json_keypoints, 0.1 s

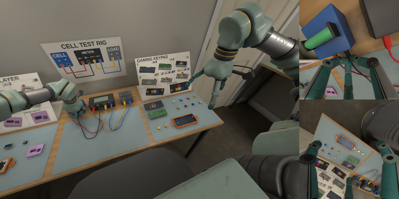R 335 -381 284, 0 0 -100, 0 100 0, 142, tips 0 -82 147, 71 41 147, -71 41 147. L 652 232 40, 20 19 -96, 3 -98 -19, 4, tips 0 11 146, 4 -8 144, -6 -7 144. Base. Camera 101 -32 588, 65 -26 -71, -37 -93 0
{"right": {"points": [335.0, -381.6, 404.4, 334.8, -462.4, 284.2, 334.8, -300.3, 284.6], "thumb": [0.0, -81.8, 146.7], "index": [70.7, 40.8, 146.7], "middle": [-70.7, 40.8, 146.7]}, "left": {"points": [628.8, 209.2, 155.0, 652.8, 220.2, 37.3, 652.2, 243.5, 41.7], "thumb": [0.0, 11.4, 145.7], "index": [3.8, -8.1, 143.8], "middle": [-6.2, -6.7, 144.1]}, "base": [0.0, 0.0, 0.000]}

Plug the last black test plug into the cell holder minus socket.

{"right": {"points": [335.5, -381.5, 404.3, 335.1, -462.3, 284.2, 335.1, -300.2, 284.5]}, "left": {"points": [630.4, 209.8, 156.6, 660.2, 210.0, 38.3, 659.8, 253.8, 46.6], "thumb": [0.0, -15.0, 128.2], "index": [-20.3, 12.1, 119.9], "middle": [19.9, 11.3, 120.1]}, "base": [0.1, 0.0, 0.000]}
